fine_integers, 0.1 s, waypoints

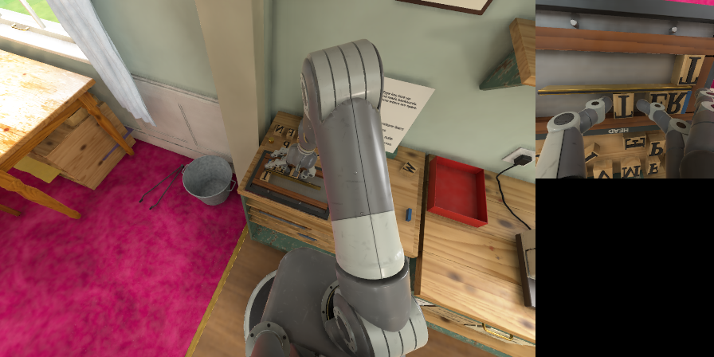R 517 251 47, 1 13 -99, 5 99 13, 41, tips 0 -34 176, 30 116 164, 0 30 178, -30 115 164. Base. Camera 2 182 878, 46 17 -87, 35 -94 0
51671,25116,4710,799,31319,1992,4078,0,-3359,17615,3034,11583,16418,0,3049,17756,-3034,11498,16407,0,0,0

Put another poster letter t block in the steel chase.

51950,24803,5242,803,31075,4292,4256,0,-3404,17607,3034,11779,16271,0,3291,17854,-3034,11765,16245,-1,1,6
